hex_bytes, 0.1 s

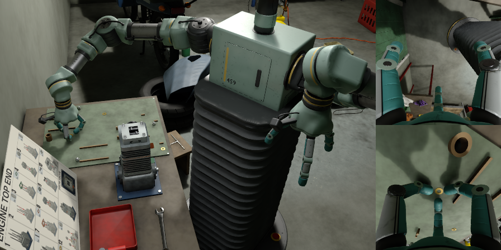R -440 967 1099, 0 100 0, -11 0 99, 24, tips 0 -20 133, 18 10 133, -17 10 132. L 282 585 614, 0 100 0, -78 0 63, 142, tips 0 82 147, 71 -41 147, -71 -41 147. Base. Camera 971, 2 63 77, 100 -3 0

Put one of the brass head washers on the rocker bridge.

800800800800800800D31800800800800800800800800800800800800800800800000800800800800800800800800800800800800
